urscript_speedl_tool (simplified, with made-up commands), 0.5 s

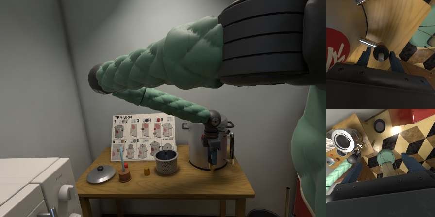R 551 -109 834, 0 100 0, 97 0 -26, 110. L 204 485 800, 0 100 0, 8 0 -100, 51. Base. Camera 595, -2 25 97, 100 8 0

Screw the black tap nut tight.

right: speedl(in_tool([0.000, 0.000, 0.000, 0.00, 0.00, 0.00]), a=5)
right: rq_move(0)
left: speedl(in_tool([0.000, 0.000, 0.000, 0.00, 0.00, -2.02]), a=5)
left: rq_move(137)
set_base([0.000, 0.000, 0.000])
